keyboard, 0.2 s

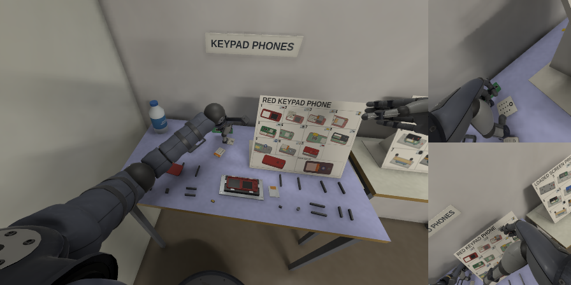R 379 232 337, -71 45 55, 68 23 69, 96, tips 15 -12 123, 21 106 124, 4 106 125, -13 107 122, -28 104 102. L 65 524 551, 9 100 -3, -30 0 -96, 28, tips 16 -17 107, 16 -77 108, 6 -43 74, -10 -40 66, -22 -39 59. Base. Head 17 45. Camera 551, 0 71 70, 100 0 0

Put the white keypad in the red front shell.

L> f3 x1
